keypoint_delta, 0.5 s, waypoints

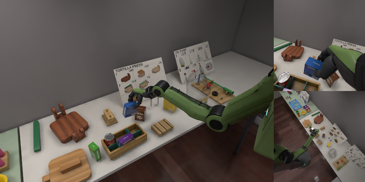R -44 666 781, -43 90 -8, -49 -16 86, 27, tips 16 25 124, 24 68 125, 7 68 125, -10 43 56. Base. Camera 1668, -2 59 81, 100 3 0

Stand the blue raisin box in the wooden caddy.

R502500502493498512507502488t503535487i497482494m499482493r500500500 B487500541
